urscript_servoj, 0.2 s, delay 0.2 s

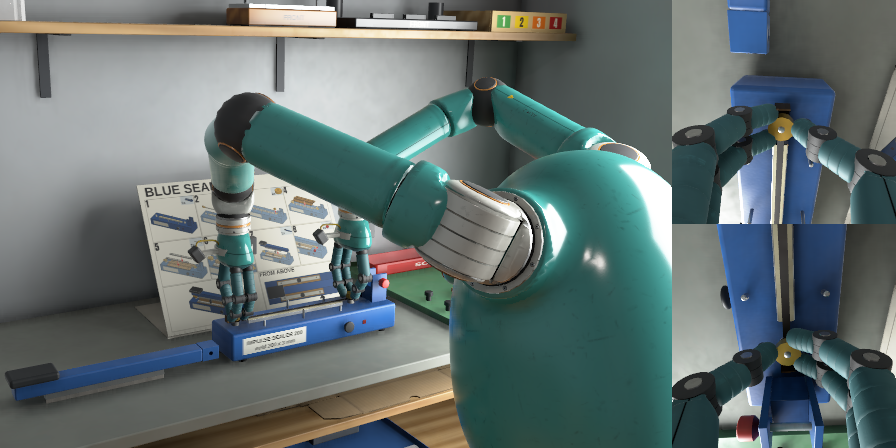R joints 116 48 -107 99 108 -64 84, 470 -99 80, 1 0 -100, 95 -31 1, 9, tips 0 -13 145, 12 10 145, -12 15 147. L joints 118 42 -118 77 -56 62 25, 551 132 80, -1 0 -100, 95 -31 -1, 10, tips 0 14 145, 12 -13 146, -12 -13 146. Torso joints 470. Base. Camera -426 1056 578, 61 -75 -24, -77 -63 2
servoj([2.0202, 0.8374, -1.8683, 1.7200, 1.8789, -1.1096, 1.4654]) # right
rq_move(237) # right
set_thumb([0.000, -0.013, 0.145]) # right
set_index([0.012, 0.010, 0.145]) # right
set_middle([-0.012, 0.015, 0.147]) # right
servoj([2.0604, 0.7301, -2.0657, 1.3385, -0.9837, 1.0811, 0.4424]) # left
rq_move(234) # left
set_thumb([0.000, 0.014, 0.145]) # left
set_index([0.012, -0.013, 0.146]) # left
set_middle([-0.012, -0.013, 0.146]) # left
set_torso([0.470])
set_base([0.000, 0.000, 0.0000])

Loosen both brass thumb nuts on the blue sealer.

servoj([1.9965, 0.8474, -1.8373, 1.7227, 1.8588, -1.1293, 1.1962]) # right
rq_move(255) # right
set_thumb([0.000, 0.012, 0.130]) # right
set_index([0.012, -0.005, 0.138]) # right
set_middle([-0.012, -0.010, 0.136]) # right
servoj([2.0807, 0.7225, -2.1040, 1.3412, -0.9475, 1.0603, 0.7037]) # left
rq_move(255) # left
set_thumb([0.000, -0.013, 0.130]) # left
set_index([0.012, 0.008, 0.136]) # left
set_middle([-0.012, 0.008, 0.136]) # left
set_base([0.000, 0.000, -0.0001])
